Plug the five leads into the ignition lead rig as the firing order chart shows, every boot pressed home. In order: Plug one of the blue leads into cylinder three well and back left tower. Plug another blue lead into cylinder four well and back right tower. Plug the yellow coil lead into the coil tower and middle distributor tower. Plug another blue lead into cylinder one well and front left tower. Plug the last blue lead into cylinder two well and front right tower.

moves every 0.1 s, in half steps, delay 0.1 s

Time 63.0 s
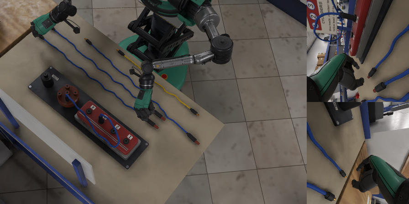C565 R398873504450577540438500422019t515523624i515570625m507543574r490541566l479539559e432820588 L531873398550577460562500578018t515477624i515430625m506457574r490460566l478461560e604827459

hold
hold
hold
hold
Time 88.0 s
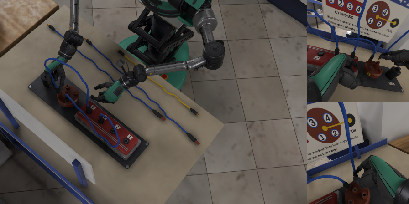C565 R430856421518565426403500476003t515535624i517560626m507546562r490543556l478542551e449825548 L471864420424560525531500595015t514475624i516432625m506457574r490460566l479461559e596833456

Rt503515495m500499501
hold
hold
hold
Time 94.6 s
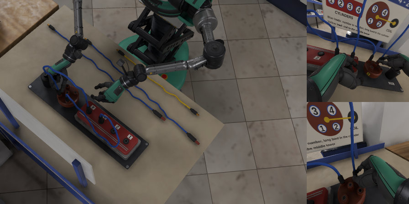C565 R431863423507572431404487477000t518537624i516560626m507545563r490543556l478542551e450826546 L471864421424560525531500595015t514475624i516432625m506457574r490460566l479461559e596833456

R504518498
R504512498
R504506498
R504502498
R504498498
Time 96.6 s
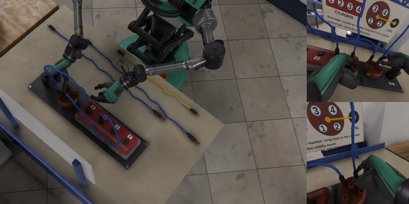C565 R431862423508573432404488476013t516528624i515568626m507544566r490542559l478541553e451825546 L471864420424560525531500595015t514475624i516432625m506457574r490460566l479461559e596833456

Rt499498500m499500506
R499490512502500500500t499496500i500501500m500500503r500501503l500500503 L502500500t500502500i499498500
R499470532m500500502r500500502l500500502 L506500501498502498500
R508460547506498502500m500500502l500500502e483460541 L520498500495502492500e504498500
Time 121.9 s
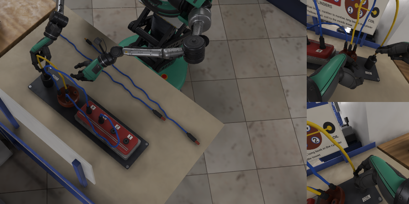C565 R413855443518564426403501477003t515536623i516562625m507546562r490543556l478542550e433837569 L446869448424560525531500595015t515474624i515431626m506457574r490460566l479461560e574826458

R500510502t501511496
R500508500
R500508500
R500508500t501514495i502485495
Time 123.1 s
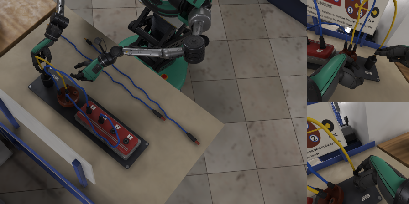C565 R414858444518564425403500477001t517538623i517562625m507546562r490543556l478542550e432839570 L446869448424560525531500595015t515474624i515431626m506457574r490460566l479461560e574826458

R504522498
R502524498
R502528498
R502530496
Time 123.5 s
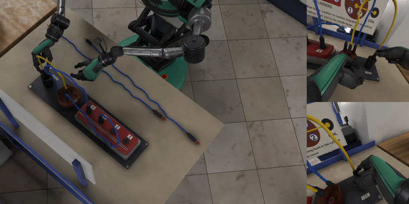C565 R414859444517563425403500477001t518538622i518562625m507546562r490543556l478542550e432840570 L447869448424560525531501595015t515474624i515431626m506457574r490460566l479461560e574826458

R502532496
hold
R502524496
hold
hold
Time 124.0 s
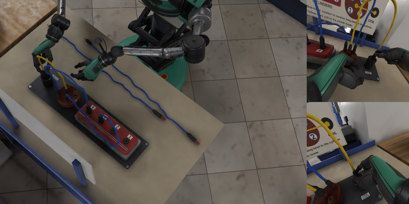C565 R414860444517563424403500477001t518538622i518562625m507546562r490543556l478542550e432840570 L447869448424560525531500595015t515474624i515431626m506457574r490460566l479461560e574827458

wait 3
R502518496t500524490
R502512496
R502506496
R502502496
R502498496
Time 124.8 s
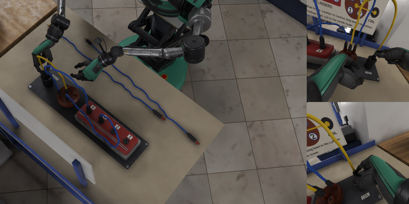C565 R414860444518564425403500477001t517537623i517561625m507546562r490543556l478542550e432840570 L446869448424560525531500595015t515474624i515431626m506457574r490460566l479461560e574827458

R502496496
hold
hold
Rt503525488
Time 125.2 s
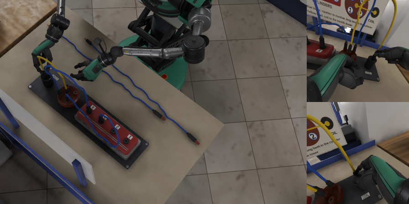C565 R414859444518564426403501477002t515537623i516562625m507546562r490543556l478542550e432840569 L446869448424560525531500595015t515474624i515431626m506457574r490460566l479461560e574826458

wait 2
Rt501513495i501485495
Rt500499500i500499500
Ri500501500
Rt500499500i501501500
Rt501499500i501501500
Rt501498500i501502500
Rt501496500i501503500
Rt500497500i500503500
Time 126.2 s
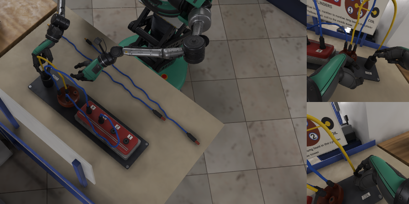C565 R414859443518564426403501477007t515534623i517565625m507546562r490543556l478542550e433840569 L446869448424560525531500595015t515474624i515431626m506457574r490460566l479461560e574826458

Rt500495501i499502500m500499503r500498502l500499502
Rt499495501i498500500m500499506r500499504l500499503
R497490514t500493501i499502500r500497505l501498506 L502500500t501502500i500498500
R495474534502500502500i499502500m499500506r500499506l500500504e490486529 L506500499500502498500e504492504
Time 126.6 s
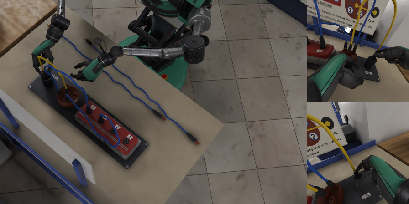C565 R414859444518564426403501477013t515528624i516568625m507544567r490542559l478541553e432840570 L446869448424560525531500595015t515474624i515431626m506457574r490460566l479461560e574826458

R498466548506498504500i499502500m499500505l500500502e489478539 L519498492497502494500t500502500e514482503
R506476547512496505500t500498500m500500502r500501503l500500502e493478538 L538496481493502489500e526476502
R517486540517494509500m500500502r500500502 L557496471489504483500
R525500534523492512500r500500502 L573500462486506477500
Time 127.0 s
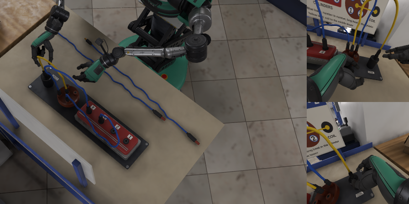C565 R414854453517569429403499476019t515524624i515570625m506544571r490541564l478540557e430835578 L452869445428565524533502595018t515476624i515430626m506457574r490460566l479461560e579822458

R530510531527490514500m500500502l501500501 L582500457484508475500e558470507
R532510529529490514500r500500501 L586498453482508472500e557472509
R532510529529492514500m500499501l500500501 L586498455482508472500
R534508529527492514500 L586498457482508472500e558506501
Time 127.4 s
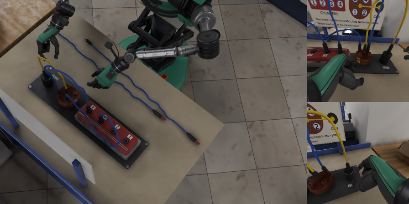C565 R420856460513583445405494468019t515523624i515570625m506544573r490541566l479540558e431832579 L470869436443580518538506592018t515477624i515430626m506457574r490460566l479461560e592817460

R534514531527490514500m500500501l500499501 L588500455482506470500
R532512529527490514500 L586500453482506470500
R532510529529492514500 L584498455482508472500
R534512529529492514500 L584498455482508472500e550520504
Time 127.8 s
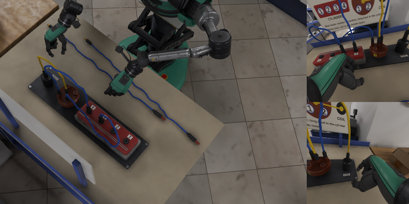C565 R427859467506593463409490461019t515523624i515570625m506544574r490540566l478539559e431829578 L490870426461592510544509589018t515477624i515430626m506457574r490460566l479461560e604819461

R534510529527490516500e507478493 L586500455484506473500e546518506
R534512529527490514500 L586500455484506473500e544516508
R532512529529492514500 L586500457482506472500e544522508
R532512529529492514500 L584500457482506472500e540524507
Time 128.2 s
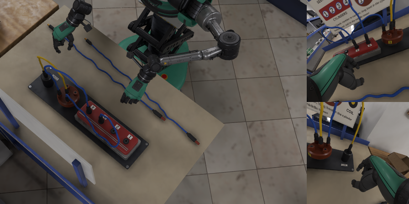C565 R434862474497598482413488453019t515523624i515570625m506544574r490540566l478539559e433825576 L509870417481598500550510586018t515477624i515430626m506457574r490460566l479461560e614824463

R534514529527490514500 L584502455482506472500e535520509
R534512529527492514500 L584500455482506472500e535512513
R534514529529492514500 L586502457482506472500e535524511
R534514529529492514500 L586502457482508472500e535530511
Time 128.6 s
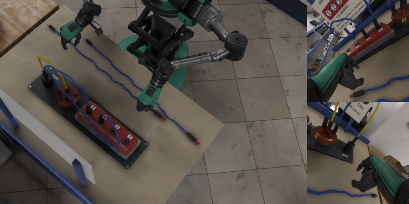C565 R440865481486599501417489445019t515523624i515570625m506544574r490540566l478539559e435822573 L528871407500599488556510582018t515477624i515430626m506457574r490460566l479461560e622828465

R534514529527490514500 L586502455484506473500
R534512529527490516500 L586502455484506473500
R534514531527492516500 L586502455482506472500
R534514531527492514500 L586502457482506472500
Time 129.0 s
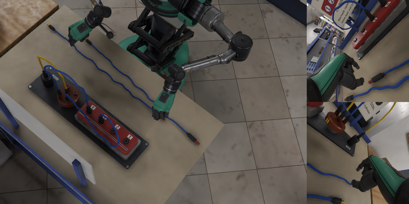C565 R447868488473594519423491437019t515523624i515570625m506544574r490540566l478539559e438820569 L548871397519595476562507578018t515477624i515430626m506457574r490460566l479461560e629834468

R534516529529492514500e518480477 L584502457482506472500
R534514529529492514500e526470474 L584504457482506472500
R532514529527492514500e530464476 L582504459484506475500
R530514527525492512500e532466477 L578504460484506477500
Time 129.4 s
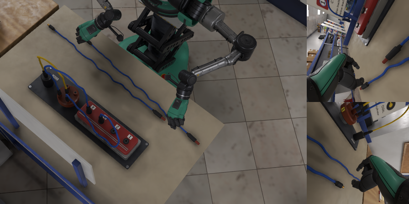C565 R453871496461585536427496432019t515523624i515570625m506544574r490540566l478539559e443814564 L567872388537586464567503574018t515477624i515430626m506457574r490460566l479461560e635839472

R524510522519494510500e530470480 L563500467486506481500
R517508515513496507500e523476486 L544502478491504485500
R509504509508498505500e517482491 L525500488495502492500
Re506494497
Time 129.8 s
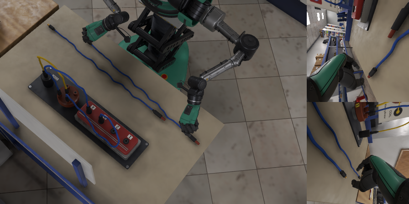C565 R458873500454577544430499428019t515523624i515570625m506544574r490540566l478539559e448809561 L579872382545577456570500572018t515477624i515430626m506457574r490460566l479461560e638842475

hold
hold
hold
hold
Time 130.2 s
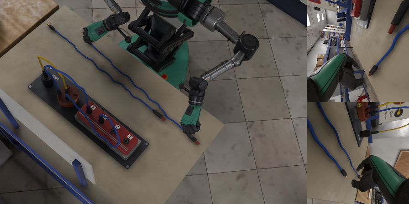C565 R458873500454576545430500428019t515523624i515570625m506544574r490540566l478539559e448809560 L580872382546577455570500572018t515477624i515430626m506457574r490460566l479461560e638843475

R498524500t500502500i500498500e510490495 L498528502t500499500i500502500
R496548502t500505499i500496499m500500499e513494487 L494556501t500494499i500506499m500500499r500500499l500500499
R496552502t500502500i500499500m499500500e505508484 L494562501t500499500i499501500m500499500r500500501l501500500
R498544500t500504499i500496499m500500499e497516488 L496552502i499500500r500500501
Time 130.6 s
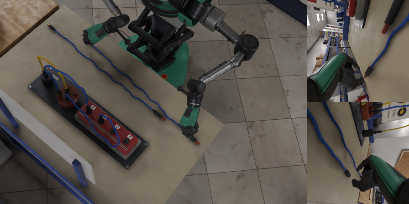C565 R457881500454576545430500428014t515527624i515568625m506544574r490540566l478539559e450809558 L579881382546577455570500572013t515473624i515433625m506457574r490460566l479461559e638843475

R500536500t500499501i500501501m500500501e499514488 L498540502t500501500m500500501l500500501
R500528502t500503500i500497500m500500499 L500528502
R500518502t500498500i500501500m500500501 L500518500
R500512500t500498500 L502512500
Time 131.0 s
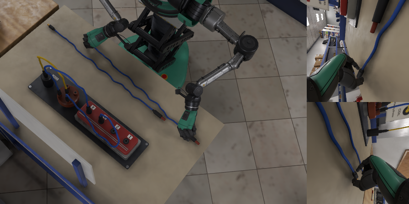C565 R457887500453576545430500428012t515528624i515566625m506543574r490540566l478539559e449811556 L579888382546577455570500572015t515474624i515432626m506457575r490460567l478461560e638844475

L500506500
R500506500t501497501i500502501
Ri500502501 Lt501501501i501500500
Rt502496501i500503501
hold
Lt502501501
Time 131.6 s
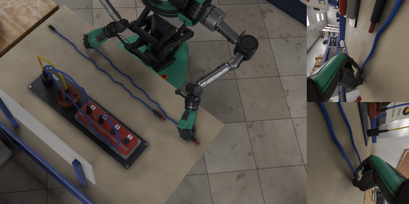C565 R457887500453576544430499428014t514527624i515567625m506543574r490540566l478539559e450811556 L579888382546576455570501572015t514474625i515432625m506457575r490460567l478461560e638844475

R500504500t502501501i500499501 L502504500t501497500i500503500
Rt501504500i500496500 Lt501494500i500505500
Rt501505500i500495500 L502504498t501494500i500506500
R498504502t501506500i501494500 Lt501494500i501507500
Rt501505500i501493500 Lt501494500i501508500
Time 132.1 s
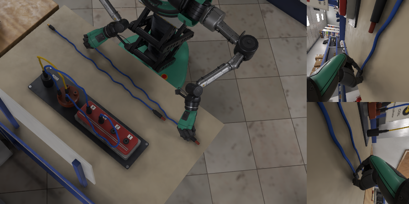C565 R457887500453577544431499428009t514530625i515565626m506543574r490540566l478539559e449811556 L579888382546577455570501571008t514469625i515435626m506457575r490460567l478461560e638844475

R500504502502500498500t501505500i501492500 Lt501494499i501509499
Rt501506500i501491499 L502504500502500498500i502510499
Rt501505500i502489499 Lt502488496i503516495m500500499r500500498l501500499
Rt501507498i502487496m500500499 Lt503477491i505526489m500500497r500500497l501500497
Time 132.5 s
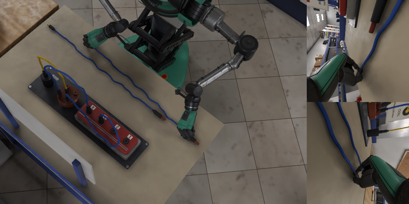C565 R457887500453576544431499428004t515534625i515562628m506544575r490540566l478539559e449811556 L578888382546576455570500571004t515466625i515437627m506457574r490460566l479461560e638844475

Rt502518493i504476491m500500497r500500498l501501498 Lt504469486i507534483r500500497
Rt504528487i507467484r500500497 Lm500500497r500500497l501500497
Rt504531485i507466482m500500497r500500497l501500497 Lm500500497r500500497
Rt504531486i507464482m500500497r500500497l500500498 Lm500500497r500500497l501500497
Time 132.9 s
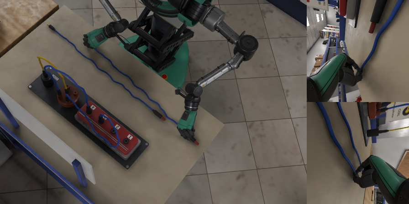C565 R457887500453576544431499428001t515536624i515560627m506544571r490540563l479540557e449811556 L578888382546576455570500571002t514465624i515439626m506456570r490460562l479461556e638844475

Rm500500497r500500497l500500498 Lm500500497r500500497
Rm500500497r500500497l500500498
Rm500500497r500500497l501501498 Lt506470486m500500497r500499497l500500498
hold
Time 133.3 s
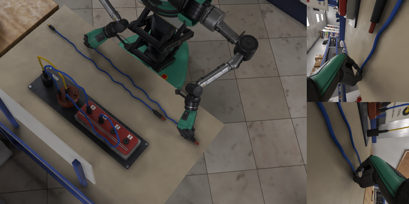C565 R457887500453576544431499428001t515536624i515560627m506544568r490540560l479540554e449811556 L578888382546576455570500571002t514465624i515439626m506456567r490460559l479461553e638844475

R502500502500500498500m500500497r500501497l500501498 L502500500m500500497l500499498
R504478498495502494500 L498476504505496506500
R505450490489504489500m500500497l500500498 L492444505509494513500m500499498r499499499l500499499
R503428482483506485500t503524490i505471487r499501499l500501498 L483422507512492519500t505473488i506530486m500499498l500499499
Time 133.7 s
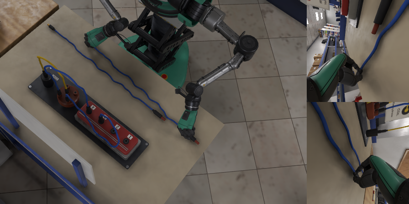C565 R458882499457580542430499429001t515536624i516560627m507544564r490541557l479541552e448810559 L578883382543580458568501573002t515465624i515439626m506456564r490459557l479460552e638844475

R502422476479508482500t502516495i503479493m500501498r499501499e493476536 L477418508516490523500t503480492i504523491r500499499
R499420470475510482500t502515495i503480493e495478534 L473416508516488525500t502486495i503517494r500499499l500499499
R497418468474510480500r500502499e493484532 L471416506518486528500
R497418468474510478500e494488528 L471418506520486528500r500498499l500499500
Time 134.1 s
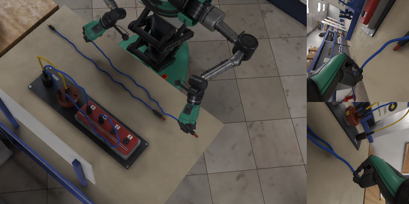C565 R458866492471591529425498434003t515535625i516560627m507545563r490542556l478542551e447806566 L572866384530591471561505579004t515466624i515439626m506455563r490458556l478459551e634838472

R499416468474508480500 L471414506518488528500
R499416468474508480500 L473416506518488528500
R497418468474510480500 L473416506518488528500
R497422466474510480500 L471422506518486528500
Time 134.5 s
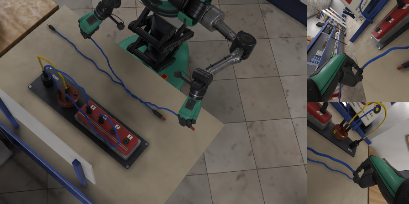C565 R458848485488598513420498440003t515535625i516560627m507545563r490544555l478542550e446804570 L565848386512598486552506585004t515466624i516439626m506455563r490456555l478458551e628830469

R499430464474510480500e506492504 L467428507518486528500
R501442460474510480500e506494499 L463440507518488528500
R504452456474508480500t502518494i503479492e505498492 L459454509518488528500
R504464452474508480500t503521492i504476490 L455462508518488530500
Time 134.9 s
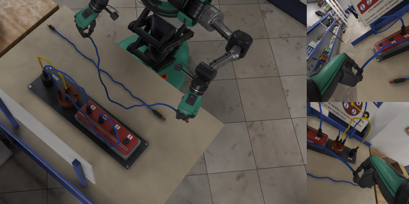C565 R459835475504600494416500446003t515535625i515560627m507545563r490544555l478542550e447803570 L557835387492600499543505590004t515466624i516439626m506455563r490456555l478458551e622824466

R504470450474510480500t503524491i505473489 L453472510518488530500t502483495i503518494
R504474448474510480500t504527489i506471487 L451474510518486528500
R506474448472510480500t504530487i505468485 L451474510518486528500
R504474448471510482500t504533485i507466483 L451472510518488530500t502480493i503521492
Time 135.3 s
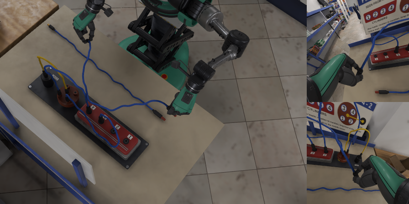C565 R461828464518595475412503452002t515535625i515559627m507545563r490544555l478542550e448805566 L546829390470595510533501594004t516466625i516439626m506455563r490456555l478458551e617822465

R504474450474510480500 L453474512518488530500t502477491i504524490
R506474450474508480500 L451474512518488528500t503474489i505527488
R506474450472508480500t504532486 L451474510518488528500t502482493i500520492
R506476452473510482500e505506484 L455476510518488528500t504486496i497517494
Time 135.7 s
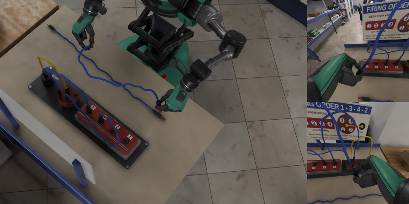C565 R463822452529585456410508456002t515535625i515559627m507545563r490544555l478542550e448807562 L534823392450585518525494597003t513465624i516439626m506455563r490456555l478458551e613821463

R506478456477510484500e507504489 L459478511516488523500t506485495i502516494
R505484468483506489500e505502490 L471484508511492517500t504484495i502516495
R504490480489504491500t503525490i505473488 L482488504507496513500
R501494492494502496500t502517494i503481493 L492494503503498506500t501484495
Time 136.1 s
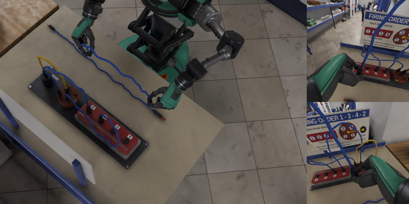C565 R464819444535575444409512460002t515535625i516559627m507545563r490544555l478542550e450807560 L527819393438575521520489597004t516466625i515439626m506455563r490456555l478458551e612821463

Rt502516494 L498498502
Ri503481493
hold
hold
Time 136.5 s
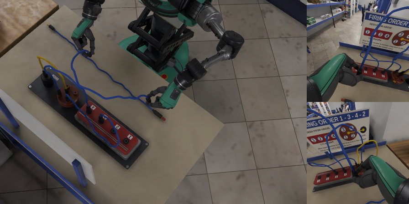C565 R464818444535575443409512460003t515534625i515559627m507545563r490544555l478542550e450808559 L527818393437575521520489597004t516466625i515438626m506455563r490456555l478458551e612821463

hold
B500502500
B500511500
B499524500
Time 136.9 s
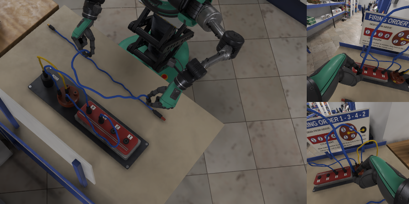C565 R464818443535574443409512460003t515534625i515559627m507545563r490544555l478542550e451808558 L527818393437575521520489597004t516466625i515438626m506455563r490456555l478458551e613821462

Lt500485495i503517494 B498536500
B498544501
B499546501
B499541500
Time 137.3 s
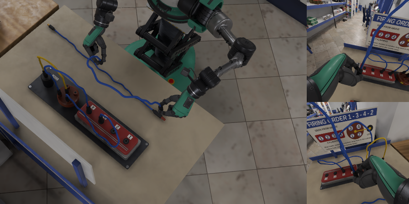C565 R480818432535575444409512460003t515534625i515559627m507545563r490544555l478542550e465808548 L543819382437575521519489597004t516466625i515439626m506455563r490456555l478458551e628821452

L494498503500500500500 B499531500
B499518500
hold
hold
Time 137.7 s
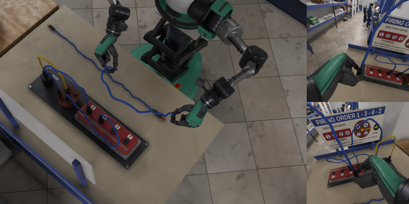C565 R487818427535575444409512460003t515534625i515559627m507545563r490544555l478542550e472807543 L550819376437574521519489597004t516466625i516439626m506455563r490456555l478458551e635821446

hold
L500500500
hold
Lt499485495
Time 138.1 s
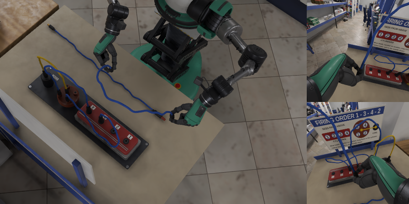C565 R487818427535575443409512460003t515534625i515559627m507545563r490544555l478542550e472808543 L549819377437574521519489597004t516466625i516439626m506455563r490456555l478458551e635821446

hold
hold
hold
hold
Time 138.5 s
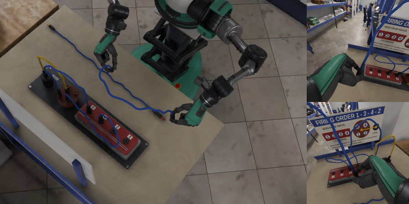C565 R486818427535575443409512460003t515534625i515559627m507545563r490544555l478542550e472808543 L549818377437575521519489597004t514466624i516439626m506455563r490456555l478458551e635821446

hold
R519496484501506494500 L459496507502492502500
R537492467501514490500 L417492513502484502500
R546492458501516488500t501519494i503480493 L395492513502480502500t502483494i503519493
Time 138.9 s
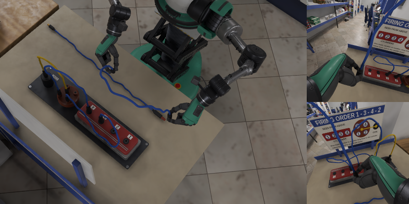C565 R490818424535574442408516464003t515534625i515559627m507545563r490544555l478542550e476807538 L541818378435574518514488598004t514466624i516439626m506455563r490456555l478458551e630819446

R544494458501516486500t502522492i504477491 L399494512504480504500t502485495i503517494
R537508463503514488500t502525490i505474489 L413502509504482504500t502483494i503518493e442476499
R526524472505510490500t503527489i505471487 L432514502502486500500t501485495i502517494
R512548481507506491500t504529487i504468484e514512479 L451528492502492498500t502483494i503518493
